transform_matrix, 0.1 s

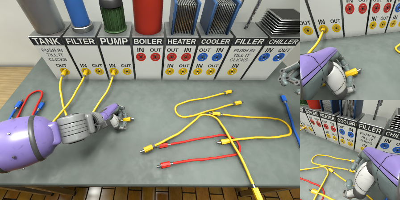R 419 -403 192, -26 42 -87, 96 17 -21, 16, tips 17 25 106, 17 69 108, 7 44 74, -10 41 66. L 428 94 -3, 2 -53 -85, -100 -5 0, 2, tips 18 -34 105, 19 -58 107, 6 -44 69, -10 -40 62. Base. Head 0 52. Camera 142 0 502, 62 0 -79, 0 -100 0
right matrix: -0.065 0.963 -0.260 0.419 0.893 0.172 0.415 -0.403 0.445 -0.206 -0.872 0.192; gripper: 0.016; thumb: 0.017 0.025 0.106; index: 0.017 0.069 0.108; middle: 0.007 0.044 0.074; ring: -0.010 0.041 0.066
left matrix: 0.041 -0.999 0.023 0.428 -0.848 -0.046 -0.527 0.094 0.528 0.002 -0.849 -0.003; gripper: 0.002; thumb: 0.018 -0.034 0.105; index: 0.019 -0.058 0.107; middle: 0.006 -0.044 0.069; ring: -0.010 -0.040 0.062
base: 0.000 0.000 0.000
head: 0.000 0.906

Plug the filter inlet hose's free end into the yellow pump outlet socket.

right matrix: -0.065 0.963 -0.260 0.420 0.893 0.172 0.415 -0.403 0.445 -0.206 -0.872 0.192; thumb: 0.016 0.025 0.106; index: 0.016 0.070 0.107
left matrix: 0.041 -0.999 0.023 0.429 -0.848 -0.047 -0.528 0.094 0.529 0.002 -0.849 -0.004; gripper: 0.000; thumb: 0.020 -0.052 0.095; index: 0.023 -0.039 0.096; middle: 0.006 -0.044 0.066; ring: -0.010 -0.041 0.058
head: 0.002 0.906
